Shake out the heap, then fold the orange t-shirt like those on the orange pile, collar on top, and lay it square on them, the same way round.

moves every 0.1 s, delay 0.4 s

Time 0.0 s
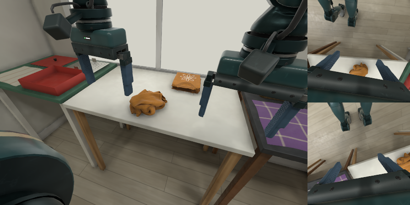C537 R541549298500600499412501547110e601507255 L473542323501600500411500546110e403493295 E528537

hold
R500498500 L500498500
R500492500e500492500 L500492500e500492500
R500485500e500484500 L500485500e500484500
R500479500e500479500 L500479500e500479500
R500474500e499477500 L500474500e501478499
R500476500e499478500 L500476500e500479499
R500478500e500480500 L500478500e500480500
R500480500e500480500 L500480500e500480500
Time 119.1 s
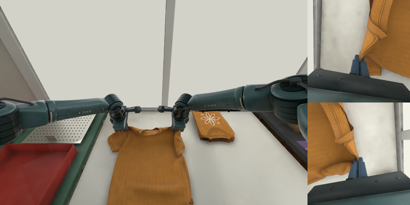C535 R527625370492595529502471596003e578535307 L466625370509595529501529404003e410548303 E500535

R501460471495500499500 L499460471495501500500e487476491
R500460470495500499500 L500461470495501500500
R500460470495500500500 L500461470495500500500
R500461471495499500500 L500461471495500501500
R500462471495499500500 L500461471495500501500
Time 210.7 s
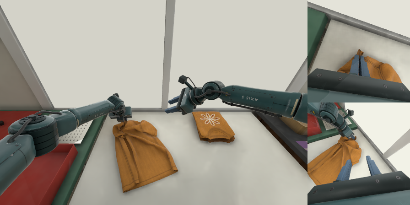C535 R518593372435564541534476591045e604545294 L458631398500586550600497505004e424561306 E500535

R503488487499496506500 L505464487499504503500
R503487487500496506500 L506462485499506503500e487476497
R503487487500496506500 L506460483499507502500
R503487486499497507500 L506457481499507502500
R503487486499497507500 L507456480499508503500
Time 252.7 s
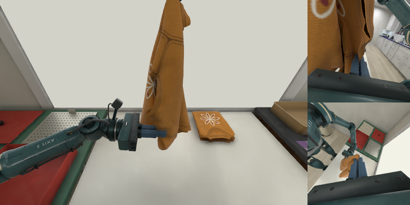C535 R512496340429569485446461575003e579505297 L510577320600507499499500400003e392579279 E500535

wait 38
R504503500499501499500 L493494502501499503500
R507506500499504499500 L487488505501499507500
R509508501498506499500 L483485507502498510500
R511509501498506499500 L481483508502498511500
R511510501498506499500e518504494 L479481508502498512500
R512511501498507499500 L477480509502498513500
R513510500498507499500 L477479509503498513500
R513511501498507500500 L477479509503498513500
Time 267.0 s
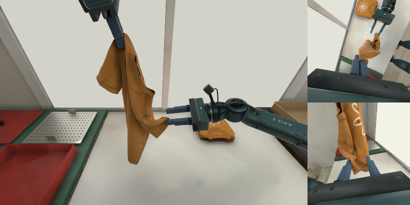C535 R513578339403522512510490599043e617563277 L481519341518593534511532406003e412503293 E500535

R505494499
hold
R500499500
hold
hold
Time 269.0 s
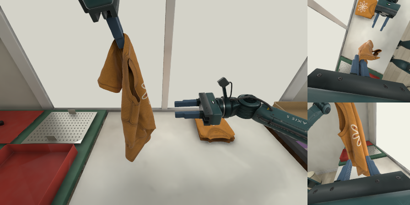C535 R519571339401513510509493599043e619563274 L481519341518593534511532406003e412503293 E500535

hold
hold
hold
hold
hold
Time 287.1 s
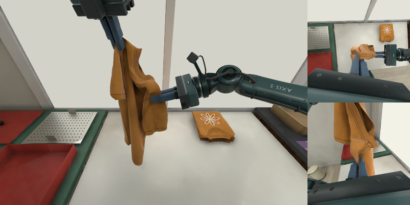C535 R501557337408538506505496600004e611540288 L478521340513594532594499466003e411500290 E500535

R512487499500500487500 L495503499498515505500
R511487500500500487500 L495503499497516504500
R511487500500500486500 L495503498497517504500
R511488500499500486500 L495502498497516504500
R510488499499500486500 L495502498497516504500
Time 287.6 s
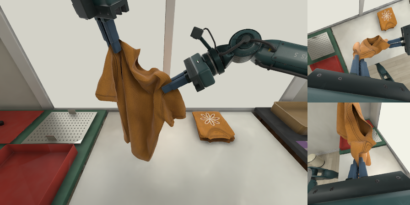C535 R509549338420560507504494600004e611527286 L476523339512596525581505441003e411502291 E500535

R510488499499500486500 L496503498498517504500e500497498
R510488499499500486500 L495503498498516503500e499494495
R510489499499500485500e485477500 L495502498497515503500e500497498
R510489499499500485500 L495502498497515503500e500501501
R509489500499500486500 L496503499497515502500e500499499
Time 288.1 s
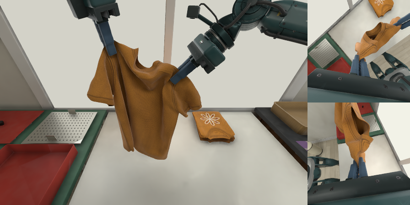C535 R515542337438579506503495600004e605515287 L473524338511598516557507418003e411503292 E500535

R509489500499500486500 L496502499498515502500e500497497
R508490499499500486500 L496502498498515502500e500497498
R508491499499500487500 L496502498498514501500e500497498
R508491499499500488500 L496502499498512501500e500496497
R507491499499500489500 L497502499498512501500e500498499
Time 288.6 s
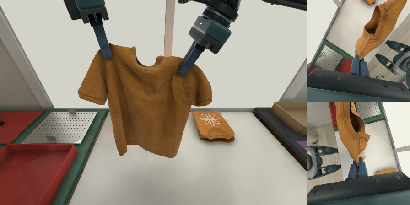C535 R521535337462592504502497600004e596504287 L471525338510599509531505405003e411502291 E500535

R507492499499500489500 L497501498498511501500
R506493500499500490500 L497502499498510500500
R505494500499500492500 L497502499498509500500e501499499
R503497500499500495500
hold
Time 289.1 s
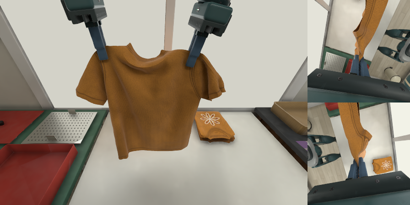C535 R525530336483599501501499600004e588497288 L469527337509600503507502400003e411501290 E500535

R501499500
hold
hold
hold
hold
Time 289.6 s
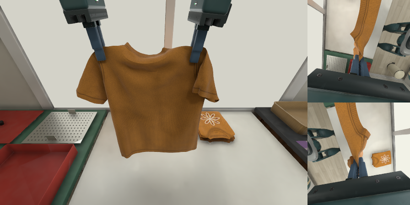C535 R527528336492600500501500600004e584495288 L468527336509600500499500400003e411500290 E500535

hold
hold
hold
hold
hold
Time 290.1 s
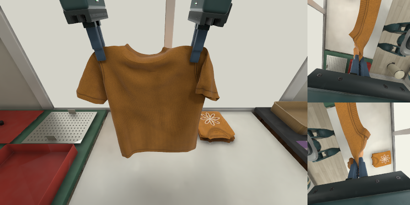C535 R527528336491600500501500600004e584495288 L468527336509600500500500400003e411500290 E500535

hold
hold
hold
hold
hold
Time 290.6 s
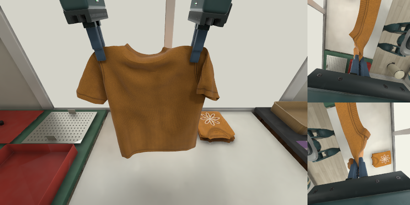C535 R527528336491600500501500600004e584495288 L468527336509600500500500400003e411500290 E500535

hold
hold
hold
hold
hold
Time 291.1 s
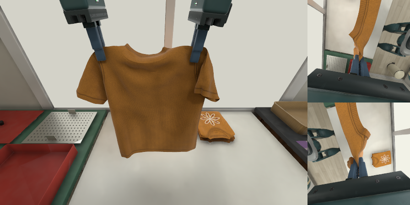C535 R527528336491600500501500600004e584495288 L468527336509600500500500400003e411500290 E500535

hold
hold
hold
hold
hold
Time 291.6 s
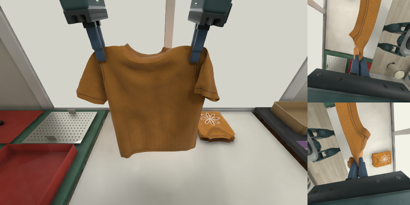C535 R527528336491600500501500600004e584495288 L468527336509600500500500400003e411500290 E500535

hold
hold
hold
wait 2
R500500499 L500500499
R501500493499498501500 L500500493498501500500
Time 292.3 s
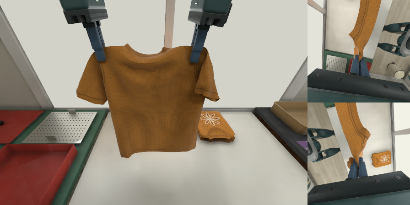C535 R527528336491600500501500600004e584495288 L468527336509600500500500400003e411500290 E500535

R501500486498497502500 L501500487497501500500e497495495
R502500482497497502500 L501500482496500500500e495491491
R503500480496497502500 L501500479496500500500e494493492
R503500478495496503500 L501501478495500500500e494498494
R503500476495495503500 L501501477495500500500
R503500475495495503500 L501501475494500500500
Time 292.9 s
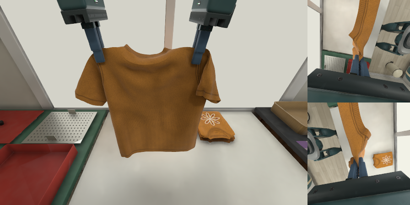C535 R527529331489599497498503600004e588496286 L468527332509600496499496400003e409499288 E500535

R502500474495496504500 L501500474494500500500
R502501474495496504500 L500501474495500500500
R503501475495496504500e513502492 L500501474495501500500
R502501475496496503500 L501501475495501500500
R501501475496496503500 L501501476495500500500
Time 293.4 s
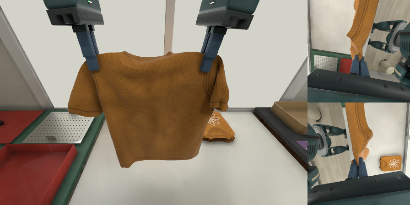C535 R528528318484598487489511599004e595498283 L469527318509599487499487401003e406498285 E500535

R501501475497496503500 L500502476496500500500
R501502476497497503500 L499503475496500500500e492498492
R501503474497497503500 L499504474497500500500
R501505474497497503500 L500505474497500501500
R501507474497497503500 L500506474497500500500
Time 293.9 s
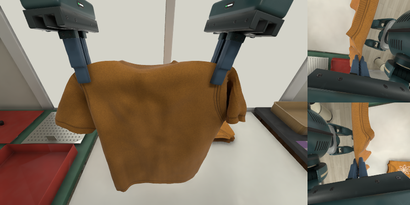C535 R529529304479595479481517597004e602500279 L469528305509597479498479402003e401499282 E500535

R500507474497497503500e511504491 L500506474496500500500
R500508473498497503500 L499506473496500500500
R501508473498497503500 L499507474497501500500
R501508475498497503500 L499507475498501500500
R500509477498498502500 L499507476497500500500e493499491
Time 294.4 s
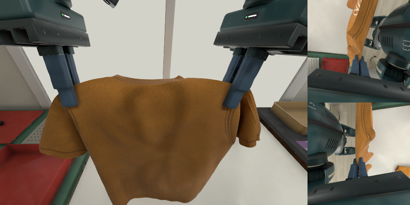C535 R529532290474593473474520595004e609503275 L469531290508596473498473404003e397499278 E500535

R500508477498498502500 L499507478
R501507479498498502500 L499506479498500500500
R501506482498498502500 L500505481498500500500
R500505484499498502500e506502493 L500504484498500500500
R500503491 L499502491
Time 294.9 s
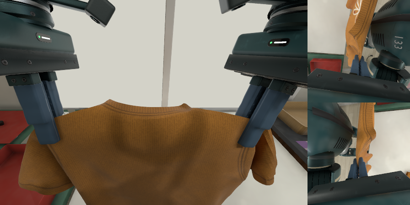C535 R529537276471591469469522593004e614506271 L468535277508594468498468405003e393499274 E500535

R500501497 L499500497499500500500
R500500500499500500500 L500500500
hold
hold
hold
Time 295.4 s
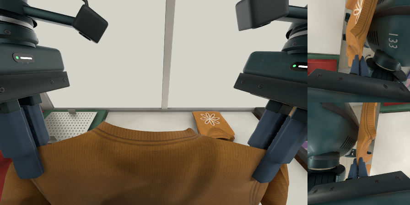C535 R529539270470590467466522591004e616507269 L468537270508594466498466406003e391500273 E500535

hold
hold
hold
hold
hold
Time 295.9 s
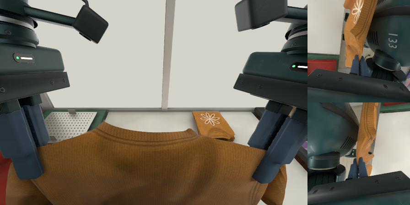C535 R529539270470589467466523591004e616508269 L468537270508594466498466406003e391500273 E500535

hold
hold
hold
hold
hold
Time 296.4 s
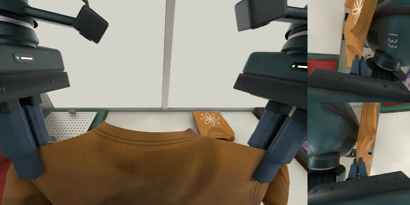C535 R529539270470589467466523591004e616508269 L468537270508594466498466406003e391500273 E500535

hold
hold
hold
hold
hold
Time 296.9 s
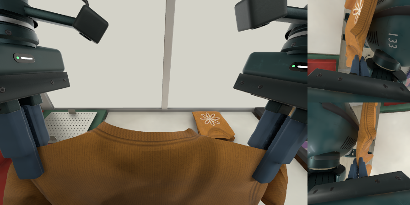C535 R529539270470589467466523591004e616508269 L468537270508594466498466406003e391500273 E500535

hold
hold
hold
hold
hold
hold
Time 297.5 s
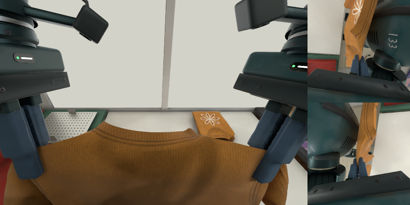C535 R529539270470589467466523591004e616508269 L468537270508594466498466406003e391500273 E500535

hold
hold
hold
R500502500499502498500 L500503500
R500505499499504496500 L500505500
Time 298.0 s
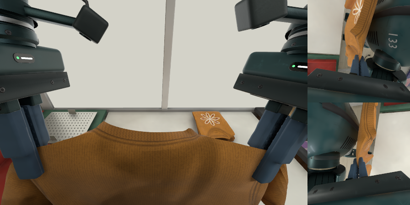C535 R529539270470589467466523591004e616508269 L468537270508594466498466406003e391500273 E500535

R500506499498506494500 L500507499
R500507499498507492500 L500507499500499500500
R500508499498507492500 L500508499
R500509499498506493500 L499509499
R501510499499505494500 L500510499500499501500
R501511500499504495500 L500511500
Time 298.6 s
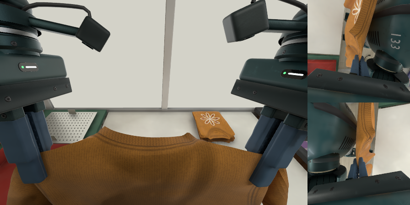C535 R529541269475591467476528593004e614506270 L468540270509594466498466406003e391501273 E500535

R500513500499503497500 L500513499
R500515500499502498500 L500516500
R500518500e500502502 L500519500e498504501
R500522500499501499500 L500522500499499500500e498505502
R500525500 L500524500e498507504
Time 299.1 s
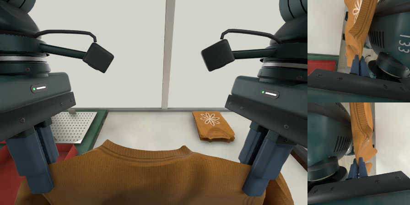C535 R529547269481592466488532594004e612505271 L468546269508594466500466406003e390503274 E500535

R500526500499501499500 L500526500499500500500
R500527500 L500527500499500500500
R500528500499501499500 L500528500
R500528500 L500528500499500500500
R500527500499500499500 L499527500
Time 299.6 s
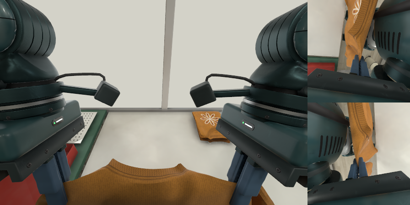C535 R529560269483592465490534594004e612507274 L468558269508593465500465406003e389507277 E500535

R500525500e497505507 L499525500e501507506
R500524500 L500524500499499500500e501506505
R500520500500501499500 L500520500
R500517501 L500517500
R500510500 L500510500
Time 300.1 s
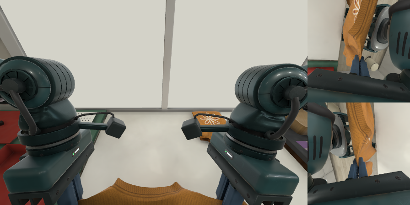C535 R529575269484592463491536593004e611512279 L468573269508593463500463407003e390512281 E500535

hold
hold
hold
hold
hold
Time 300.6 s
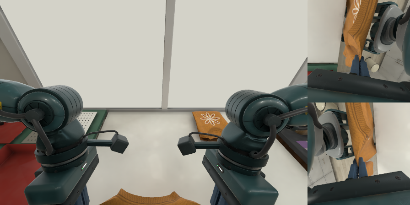C535 R529582269484592463492536593004e610514281 L468581269508592463501462407003e390515283 E500535

hold
hold
hold
hold
hold
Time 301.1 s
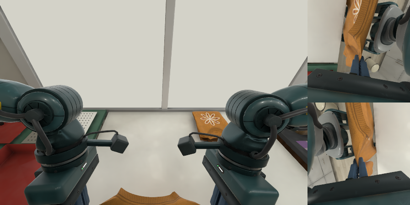C535 R529582269484592463492536593004e610514281 L468581269508592463501462407003e390515283 E500535

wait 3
R500501508496500500500 L500501507496500500500
R500503515492500499500 L500503515493501500500
R500504520490500499500 L500504520490501500500
R500504521489500499500 L500504521489501500500
R500504522488500498500 L501504522488501499500
R500505524488500498500 L501505524488501499500
R500505526489500498500e486508515 L500506526489501500500e512509514
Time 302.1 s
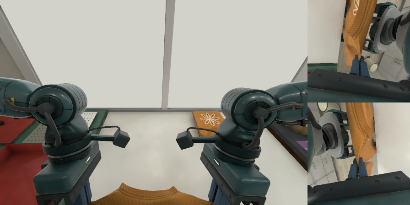C535 R529583273485589456493543590004e609518284 L468581273508590456501456410003e391518286 E500535

R500505526490500499500e485507514 L500506525491501500500
R500506524493500499500 L500506524494501500500
R500507524496500499500 L500507524496500500500
R499508524498500499500 L500508524498500500500
R499509524500500499500 L500510524
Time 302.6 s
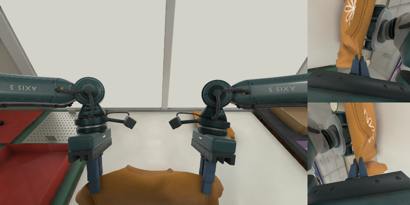C535 R529586286487577438494562578004e602523292 L468584286508578437499437422003e397525293 E500535

R500512524501500499500 L500512525
R501513525501500499500 L501513526501500499500
R500515525501500499500 L501515526501501499500e514505509
R500515525501500499500 L500516525e515505509
R500516524 L500516525502500500500e513509508
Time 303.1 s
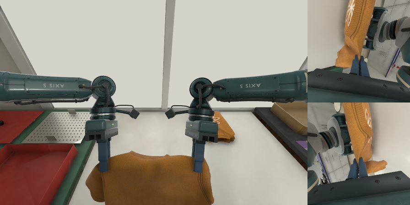C535 R529590299488574433495566575004e596528298 L468589300507574433498433426003e403529298 E500535

R500516523502500499500 L500516524e512511507
R500515522 L500515522e513511507
R500514521 L500515521501500500500e513509506
R500512519501501500500 L500513519
R500510515 L500510516501501500500
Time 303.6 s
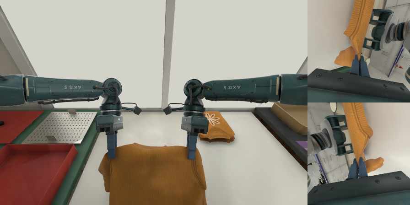C535 R530599313490575434496566575004e588533303 L468597314508575434497434424003e411534303 E500535

R500506509 L500506509
L500502503501500500500
hold
hold
hold
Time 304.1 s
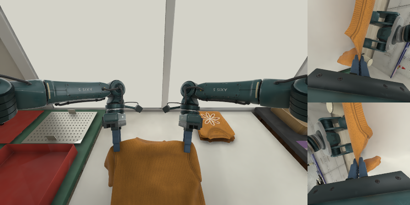C535 R530605323489576436497564576004e582538305 L468604324507576435496435424003e417538306 E500535

hold
hold
hold
hold
hold
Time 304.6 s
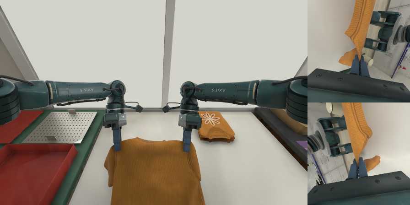C535 R530605323489576436497564577004e582538305 L468604324507576436497436423003e417538306 E500535

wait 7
R502504502501503495500 L502501502501499500500
R504508504501507491500 L504502504502498501500
R505511506501510488500 L505503506502497502500
R506513507502511487500 L506504506502497503500
R506514507503511487500e491496503 L507505506503497503500
R505513507503510487500e490498503 L506505507503497502500
